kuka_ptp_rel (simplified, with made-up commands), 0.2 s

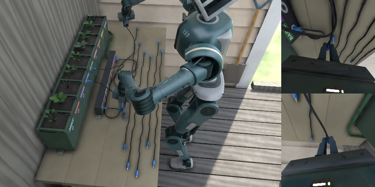R joints 98 61 -121 83 -102 68 -88, 509 -481 927, 12 -29 -95, 91 41 -1, 12. L joints 87 45 -114 111 -114 81 -26, 420 249 883, 10 30 -95, -99 15 -5, 12. Torso joints 448. Base. Camera 214 1028 1961, 8 -64 -76, -99 -12 -1

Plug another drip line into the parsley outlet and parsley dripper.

R: PTP_REL {A1 2.16, A2 -0.15, A3 1.24, A4 5.23, A5 -0.60, A6 1.63, A7 -3.69}
R: GRIP(0.3)
L: PTP_REL {A1 0.77, A2 0.22, A3 -0.59, A4 4.81, A5 -3.06, A6 -0.44, A7 -2.82}
L: GRIP(0.0)
